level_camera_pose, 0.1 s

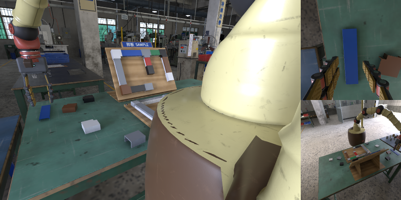R -470 240 614, 0 100 0, 86 0 51, 52. Base. Camera 307, 1 36 93, 100 -2 0
R382560403500600500586500551052 B500500500

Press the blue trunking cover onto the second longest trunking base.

R382562403500600500586500551052
